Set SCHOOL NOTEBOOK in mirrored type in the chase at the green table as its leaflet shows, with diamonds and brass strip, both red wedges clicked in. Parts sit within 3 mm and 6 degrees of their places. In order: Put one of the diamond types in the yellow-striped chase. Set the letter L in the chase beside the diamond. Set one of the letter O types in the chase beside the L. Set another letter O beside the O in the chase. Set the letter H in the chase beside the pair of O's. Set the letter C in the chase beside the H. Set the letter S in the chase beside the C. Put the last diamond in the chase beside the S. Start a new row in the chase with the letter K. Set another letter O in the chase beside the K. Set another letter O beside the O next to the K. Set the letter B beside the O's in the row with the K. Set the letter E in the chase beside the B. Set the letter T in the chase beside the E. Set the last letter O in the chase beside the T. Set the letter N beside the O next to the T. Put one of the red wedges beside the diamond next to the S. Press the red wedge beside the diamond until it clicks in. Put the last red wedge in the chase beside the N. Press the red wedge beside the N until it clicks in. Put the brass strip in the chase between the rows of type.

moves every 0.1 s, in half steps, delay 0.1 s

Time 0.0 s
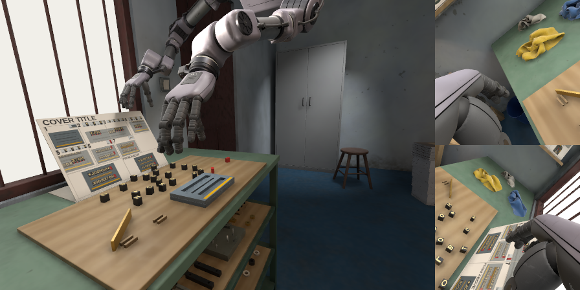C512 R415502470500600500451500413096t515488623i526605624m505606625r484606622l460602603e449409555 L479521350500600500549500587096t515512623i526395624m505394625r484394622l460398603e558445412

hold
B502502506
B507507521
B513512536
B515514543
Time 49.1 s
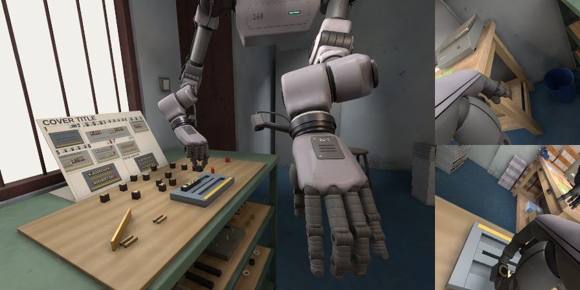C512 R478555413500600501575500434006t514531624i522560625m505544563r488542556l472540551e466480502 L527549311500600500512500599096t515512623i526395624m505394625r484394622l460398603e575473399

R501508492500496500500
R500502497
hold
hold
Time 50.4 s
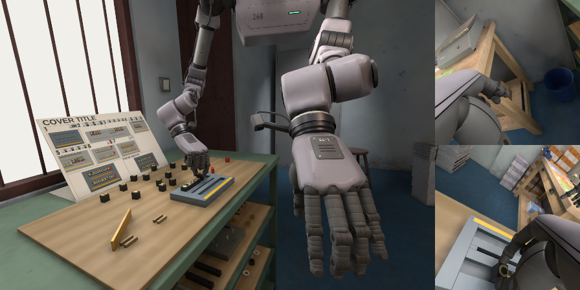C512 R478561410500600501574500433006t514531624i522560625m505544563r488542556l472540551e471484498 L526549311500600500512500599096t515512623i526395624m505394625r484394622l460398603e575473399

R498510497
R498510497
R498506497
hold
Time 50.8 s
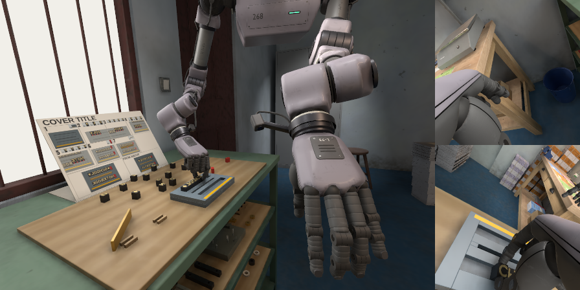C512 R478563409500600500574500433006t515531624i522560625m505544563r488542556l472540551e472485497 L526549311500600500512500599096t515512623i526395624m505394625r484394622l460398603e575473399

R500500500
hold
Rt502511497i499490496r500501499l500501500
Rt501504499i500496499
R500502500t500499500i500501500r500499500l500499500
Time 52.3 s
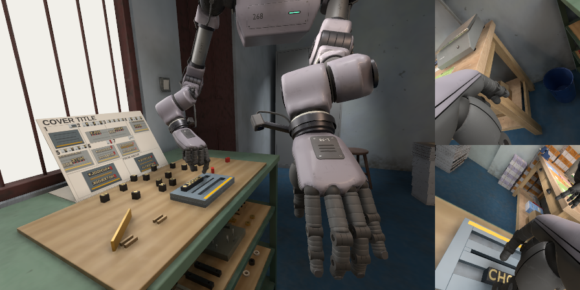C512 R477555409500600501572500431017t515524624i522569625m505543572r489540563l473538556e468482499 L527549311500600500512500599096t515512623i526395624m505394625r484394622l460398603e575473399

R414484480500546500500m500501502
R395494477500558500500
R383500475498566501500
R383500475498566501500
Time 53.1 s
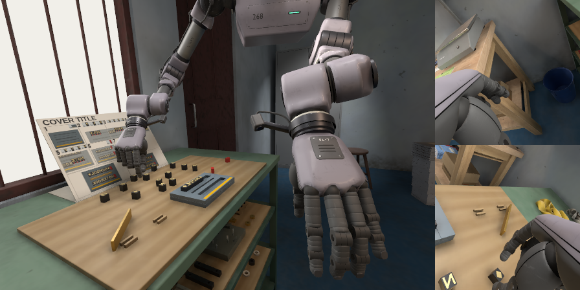C512 R431552398501600500492501400017t515524624i522568625m505544574r489540566l473538559e447471496 L526549311500600500512500599096t515512623i526395624m505394625r484394622l460398603e575473399

R395520477500560503500
R406532478500554503500
R434536485500540503500
R464530492500522503500
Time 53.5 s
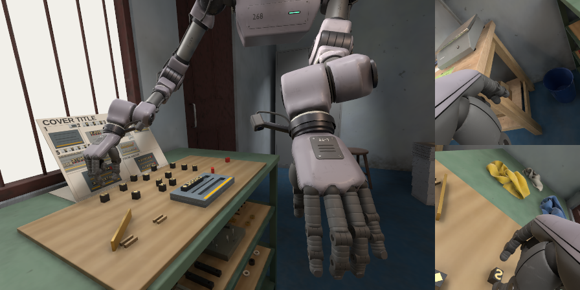C512 R409557393501600500451500413017t515524624i522568625m505544574r489540566l473538559e447476486 L526549311500600500512500599096t515512623i526395624m505394625r484394622l460398603e575473399

R487520500
R497510500501504502500
R500502500501502502500
hold
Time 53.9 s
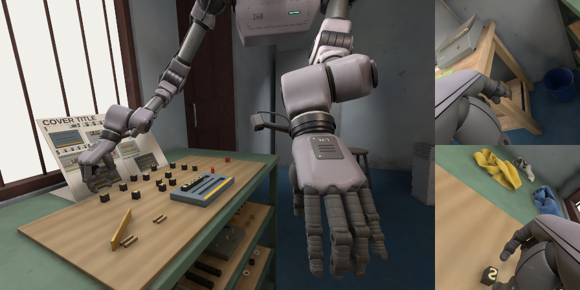C512 R406560393501600500445500416017t515524624i522568625m505544574r489540566l473538559e450479482 L526549311500600500512500599096t515512623i526395624m505394625r484394622l460398603e575473399

hold
hold
R503514498500502500500
R505526496500504500500
R505526496
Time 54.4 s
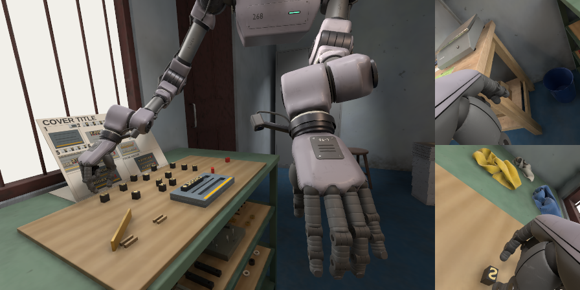C512 R406561393500600500445500416017t515524624i522568625m505544574r489540566l473538559e451480481 L526549311500600500512500599096t515512623i526395624m505394625r484394622l460398603e575473399

R502520499t500501500i500499500
R500516500t500505500i499496500
R500510500
R500504500t500504500i499495500
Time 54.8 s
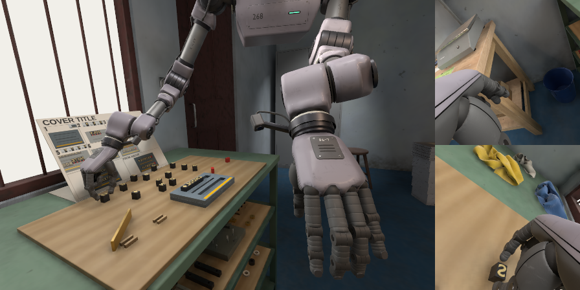C512 R407566392500600500444500417015t515525624i522567625m505544574r489540566l473538559e454483478 L526549311500600500512500599096t515512623i526395624m505394625r484394622l460398603e575473399

Rt500504500i499495500
Rt500504500i499495500
Rt500504500i499495500
Rt501502499i500496499
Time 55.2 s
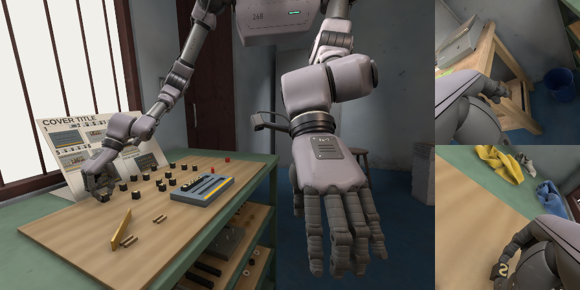C512 R407567392500600500444500417008t515530624i522562626m505544574r489540566l473538559e454483478 L526549311500600500512500599096t515512623i526395624m505394625r484394622l460398603e575473399

Rt501507498i499492497m500500498r500501498l500500498
Rt501512496i499488495m500500497r500500497
R500498500m500500497r500500497l500500497
R500484500t502514496i499488496m500500497r500500497
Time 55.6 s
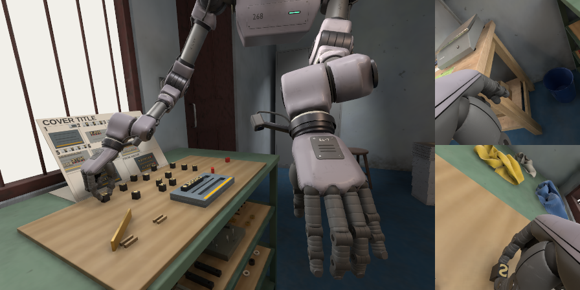C512 R407567392500600500444500417006t514530624i522560625m505544572r489540564l473538558e454483478 L526549311500600500512500599096t515512623i526395624m505394625r484394622l460398603e575473399

R500468500m500500497r500500497l500500498
R503454500500498500500t504513497m500500497r500500497l500500498
R511444504500494500500
R536450511500480500500m500500497r500501497l500501498
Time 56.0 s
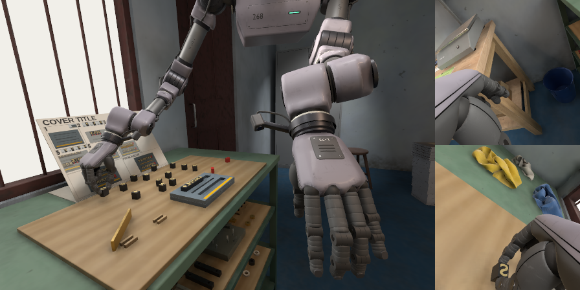C512 R407560392500600500444500417005t513532624i522560626m505544569r489540560l473538555e451480481 L526549311500600500512500599096t515512623i526395624m505394625r484394622l460398603e575473399

R563466517500462500500
R592484526500446500500i499487495m500500497r500501498l500501498
R610496532502436499500
R618500533500432497500m500501497r500501499l500501498
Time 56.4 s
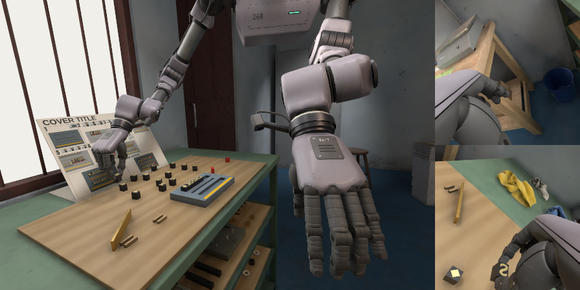C512 R420552396499600500468500405005t514532624i522560626m505544566r488541557l473539553e447473492 L526549311500600500512500599096t515512623i526395624m505394625r484394622l460398603e575473399

R618500533499430498500
R618500533500430497500
R621502534500430497500
R620502532500430497500
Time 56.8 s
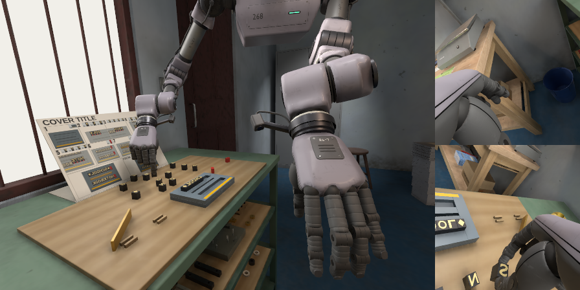C512 R446552404499600500519500402006t514531624i522560625m505545563r488542556l472540551e450471501 L526549311500600500512500599096t515512623i526395624m505394625r484394622l460398603e575473399

R621506534500430497500
R610514529500434497500
R594520524500444497500
R565520516500462497500
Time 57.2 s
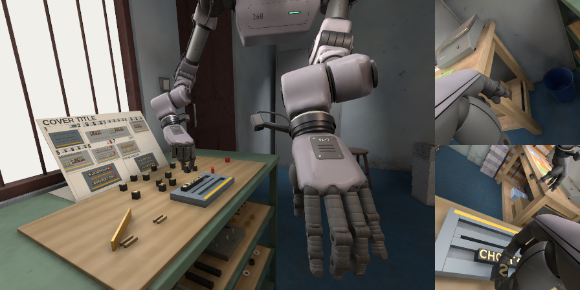C512 R471554411499600500564501424006t514531624i522560625m505545563r488542556l472540551e461476503 L526549311500600500512500599096t515512623i526395624m505394625r484394622l460398603e575473399

R533516507502480499500
R512510503
hold
hold
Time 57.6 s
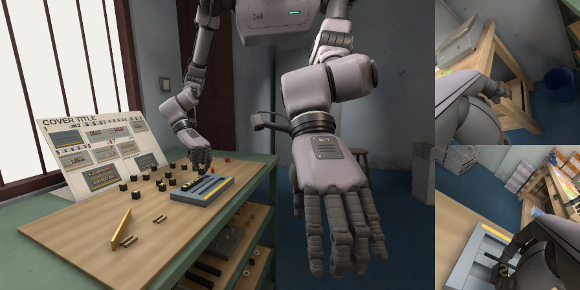C512 R480557414499600500578501437006t514531624i522560625m505545563r488542556l472540551e470481502 L526549311500600500512500599096t515512623i526395624m505394625r484394622l460398603e575473399

hold
R502504499500506497500
R503508498500512500500
R503510500500508500500
R503512500
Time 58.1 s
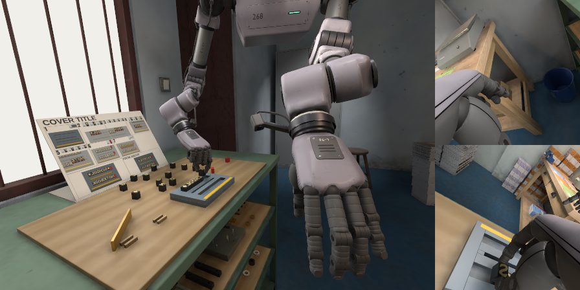C512 R480558413500600500575500434006t514531624i522560625m505545563r488542556l472540551e471482502 L526549311500600500512500599096t515512623i526395624m505394625r484394622l460398603e575473399

R497510500
R499510498
R499510498
R499510498
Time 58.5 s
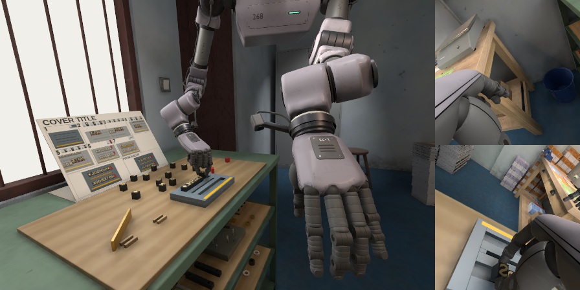C512 R480561413500600500574500433006t514531624i522560625m505545563r488542556l472540551e472483501 L526549311500600500512500599096t515512623i526395624m505394625r484394622l460398603e575473399

R499510498
R499508498
R499506498
R499502498
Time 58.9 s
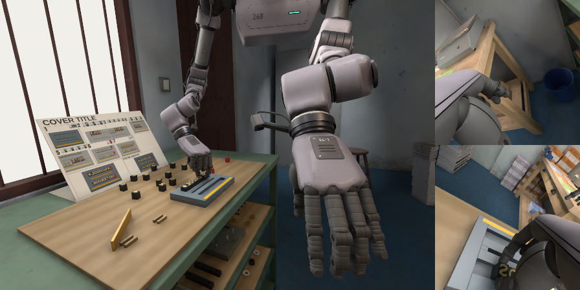C512 R480563413500600500574500433006t514531624i522560625m505545563r488542556l472540551e473483500 L526549311500600500512500599096t515512623i526395624m505394625r484394622l460398603e575473399

hold
hold
R500500500t502506498i499494498
R500502500t499500500i500499500
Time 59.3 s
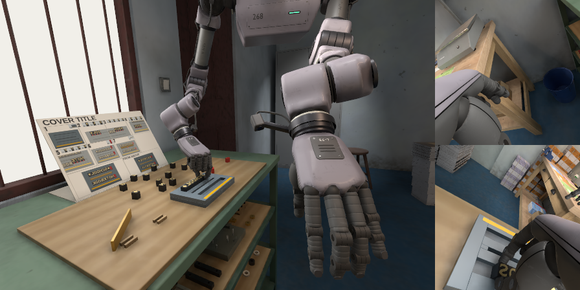C512 R480563413500600500574500433006t514531624i522560625m505545563r488542556l472540551e473484500 L526549311500600500512500599096t515512623i526395624m505394625r484394622l460398603e575473399

Rt500499500i500501500
hold
Rt500499500i500501500
R500498500i500501500
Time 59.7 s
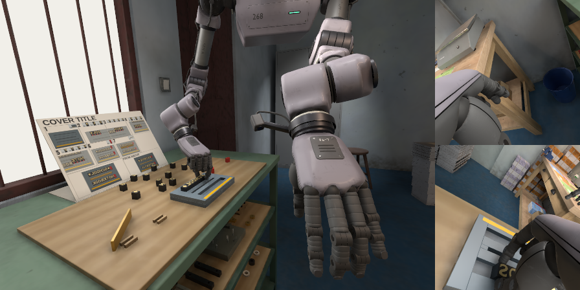C512 R480563413500600500574500433008t514530624i522562626m505545563r488542556l472540551e473484500 L526549311500600500512500599096t515512623i526395624m505394625r484394622l460398603e575473399

R500488500t501495500i501506500m500500501
R500476500t501494500i501507500m500499505r500499505l500499504
R497462500t501496500m500498507r500498506
R488456497i500502500m500498508r500498506l500499505
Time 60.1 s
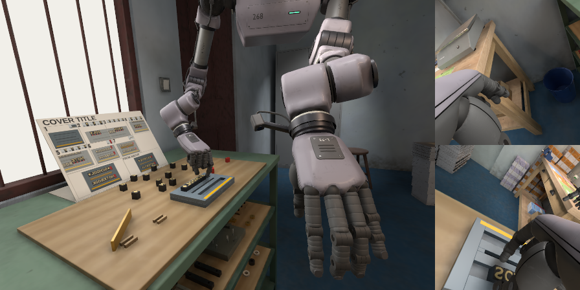C512 R480559413500600500574500433016t515525624i522568626m505544566r488541559l473539553e472483501 L526549311500600500512500599096t515512623i526395624m505394625r484394622l460398603e575473399

R462462486500496500500m500500506r500499505l500499505
R432474474500492500500m500501504
R401486459500488500500
R381496452500486500500m500500501r500500501l500500501
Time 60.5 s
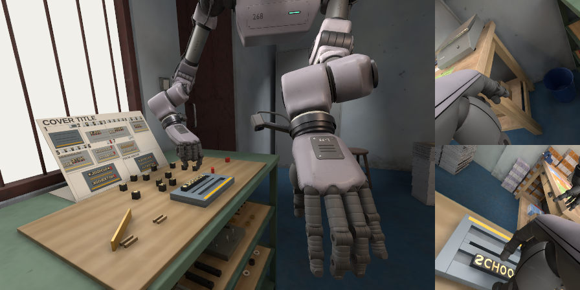C512 R469552409500600500577500436017t515524624i522569626m505544573r489540565l473538559e459478499 L526549311500600500512500599096t515512623i526395624m505394625r484394622l460398603e575473399

R373502448500486500500m500500501
R374508450500486500500
R388520455500486500500
R401532459500488500500
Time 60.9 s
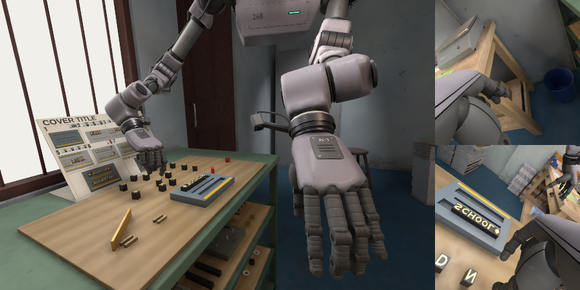C512 R442554398500600500584500445017t515524624i522569626m505544574r489540566l473538559e441472482 L526549311500600500512500599096t515512623i526395624m505394625r484394622l460398603e575473399

R441532475500492500500
R469528489
R488518497
hold
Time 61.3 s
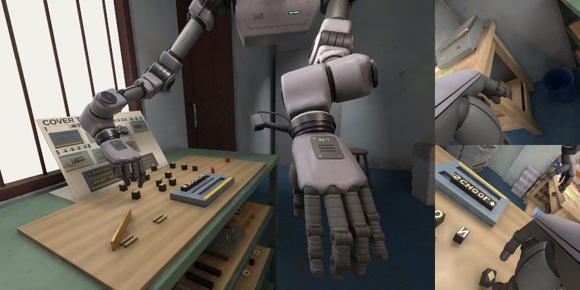C512 R430560392501600500586499449017t515524624i522569626m505544574r489540566l473538559e441476466 L526549311500600500512500599096t515512623i526395624m505394625r484394622l460398603e575473399

hold
hold
hold
hold
R502512503501498502500
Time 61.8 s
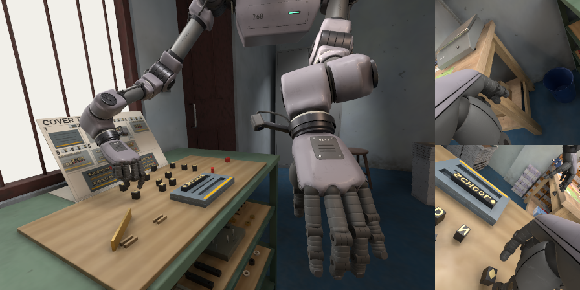C512 R430560392500600500586500449017t515524624i522569626m505544574r489540566l473538559e442476465 L526549311500600500512500599096t515512623i526395624m505394625r484394622l460398603e575473399

R503524508501496502500
R504526505
R501522502t500502500i500498500
R500516500t500505500i499495500
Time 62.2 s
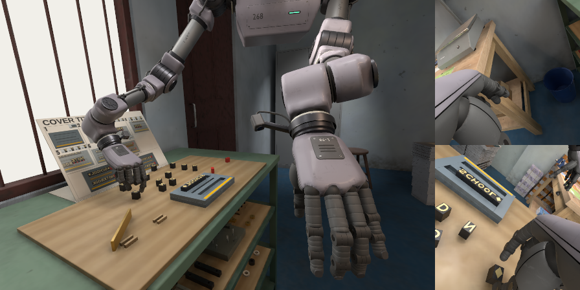C512 R430564393500600500587500451017t515524624i522569626m505544574r489540566l473538559e444478463 L527549311500600500512500599096t515512623i526395624m505394625r484394622l460398603e575473399

R500510500t500505500
Rt500505500i499495500
Rt500504500i499495500
Rt500504500i499494500
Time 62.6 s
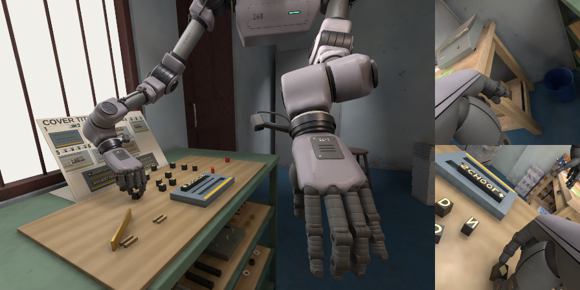C512 R430566393500600500587500451009t515529624i522563626m505544574r489540566l473538559e445479462 L526549311500600500512500599096t515512623i526395624m505394625r484394622l460398603e575473399

Rt500501500i500498500
Rt501506498i500494497m500500499
Rt501511497i499490496m500500497r500500497l500500497
Rt502513496i499487495
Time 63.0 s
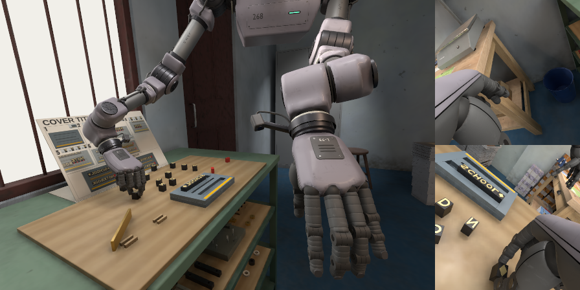C512 R430566393500600500587501451007t515530625i522561626m505544574r489540566l473538559e445479462 L526549311500600500512500599096t515512623i526395624m505394625r484394622l460398603e575473399

R500498500m500500497r500500497
R500486500t502513496m500500497r500500497l500500498
R500470500m500500497l500500498
R503452500m500500497r500500497l500500498
